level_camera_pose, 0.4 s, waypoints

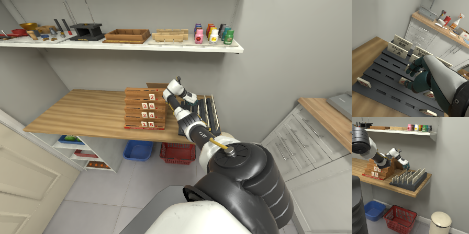R 112 566 687, 7 97 25, 100 -5 -7, 18, tips 15 31 124, 24 64 125, 6 63 125, -10 40 66, -21 39 59. Base. Head -45 46. Camera 686, 0 72 69, 100 0 0
R528642422507597525600495493018t500500500i500500500m500500500r500500500l500500500 B500500500 E500500

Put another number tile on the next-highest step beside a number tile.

R530644422508596525599495491017 E501500
